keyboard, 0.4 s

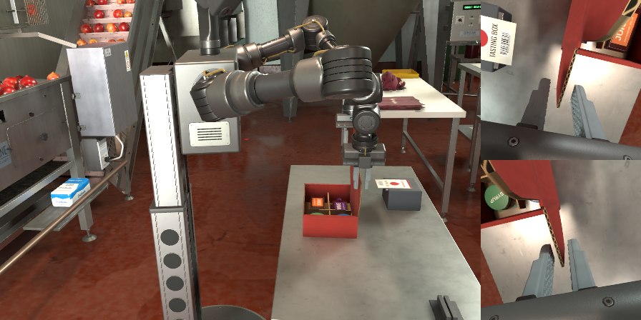R 322 504 1161, 3 99 17, 99 0 -15, 18. L 372 504 1489, -2 99 -17, -99 0 15, 26. Base. Camera 705, -1 34 94, 100 4 0

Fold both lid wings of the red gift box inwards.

R> x18 L> x26
